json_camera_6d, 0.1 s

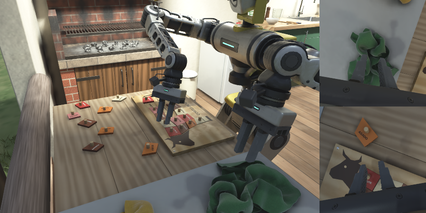R 13 47 824, -21 96 17, -83 -26 49, 25. L 189 100 505, -22 91 35, -44 -41 80, 25. Base. Camera 498, 0 -88 -47
{"right": {"position": [0.013, 0.047, 0.824], "rotation": [-0.512, 0.039, -0.858, -0.834, -0.261, 0.486], "gripper": 0.025}, "left": {"position": [0.189, 0.100, 0.505], "rotation": [-0.872, -0.020, -0.488, -0.437, -0.415, 0.798], "gripper": 0.025}, "base": [0.000, 0.000, 0.000]}

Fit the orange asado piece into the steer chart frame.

{"right": {"position": [-0.010, 0.065, 0.791], "rotation": [-0.545, 0.021, -0.838, -0.810, -0.273, 0.520], "gripper": 0.025}, "left": {"position": [0.189, 0.099, 0.505], "rotation": [-0.872, -0.020, -0.488, -0.437, -0.415, 0.798], "gripper": 0.025}, "base": [0.000, 0.000, 0.000]}
